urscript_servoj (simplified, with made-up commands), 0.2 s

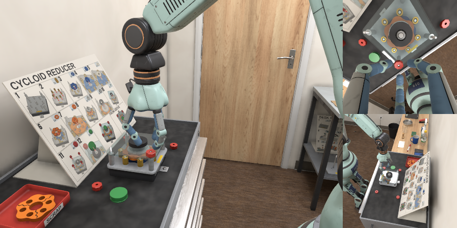R joints 16 12 108 2 55 143, 415 -123 1077, -1 0 -100, -94 -33 1, 38, tips 0 -27 146, 23 13 147, -23 13 146. Torso joints 304. Base. Camera 222 431 1380, 22 -90 -37, -97 -24 0
servoj([0.2879, 0.2037, 1.8920, 0.0277, 0.9579, 2.5044])
rq_move(187)
set_thumb([0.000, -0.027, 0.146])
set_index([0.023, 0.013, 0.147])
set_middle([-0.023, 0.013, 0.146])
set_torso([0.304])
set_base([0.000, 0.000, 0.0000])

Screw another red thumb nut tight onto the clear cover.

servoj([0.3322, 0.2569, 1.7839, 0.0352, 1.0164, 2.0388])
set_thumb([0.000, -0.027, 0.147])
set_index([0.024, 0.013, 0.147])
set_middle([-0.023, 0.014, 0.146])
